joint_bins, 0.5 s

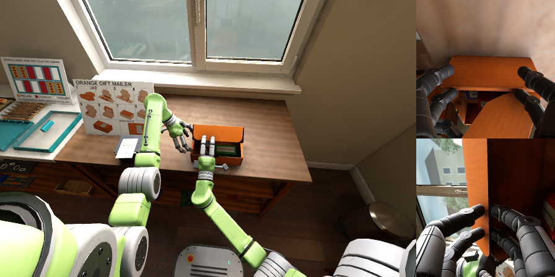R joints -47 -16 28 77 -96 -56 -60, 544 45 161, 97 1 26, 26 1 -97, 0, tips 18 -8 144, 18 7 147, -18 7 147, -18 -9 145. L joints 6 11 56 38 78 -136 -127, 579 147 82, 0 -43 -90, 100 1 0, 84, tips 18 50 146, 18 -50 147, -18 -49 147, -18 51 147. Torso joints 728. Base. Head 5 51. Camera 100 7 710, 63 6 -77, 9 -100 0

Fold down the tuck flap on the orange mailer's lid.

126 121 132 133 135 130 121 0 128 124 130 128 135 132 128 135 133 128 119 133 128 128 128 128 128 128 128 170 128 128 128 128 128 128 128 126 128 128 126 128 128 128 128 128 128 128
